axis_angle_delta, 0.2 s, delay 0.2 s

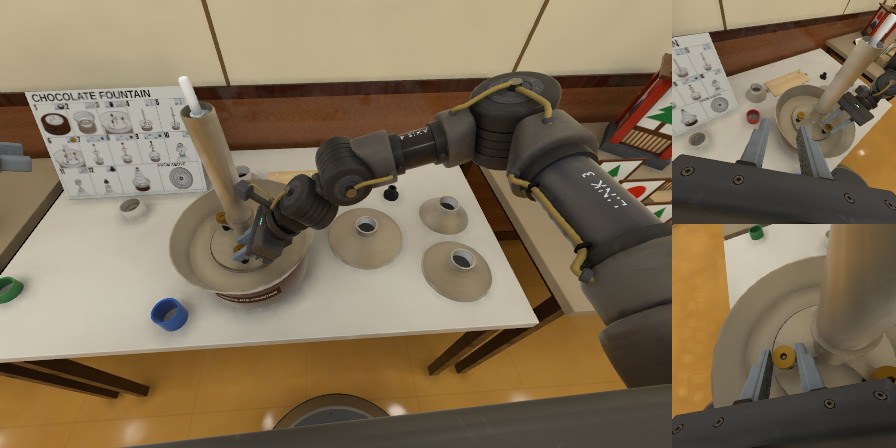R 462 154 158, 10 71 -69, 99 -14 0, 29. L 485 410 389, 55 -60 -57, -73 -68 0, 33. Base. Camera 125 -7 641, 62 -6 -78, -9 -100 0

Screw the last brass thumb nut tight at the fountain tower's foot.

right position: 0.0 0.0 0.0; rotation: -0.06 0.42 -0.90 0.1; gripper: 0.0
left position: 0.0 0.0 0.0
